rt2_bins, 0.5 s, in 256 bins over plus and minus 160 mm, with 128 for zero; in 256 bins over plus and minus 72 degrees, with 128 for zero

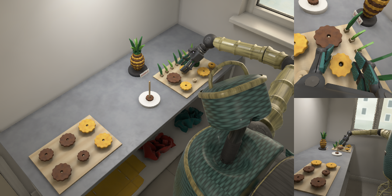R 726 -559 847, 35 55 -76, 84 -55 -1, 59. Base. Camera -132 499 1997, 51 -45 -73, -66 -75 -1

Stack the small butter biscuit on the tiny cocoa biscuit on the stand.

0 124 189 170 128 128 119 125 128 128 128
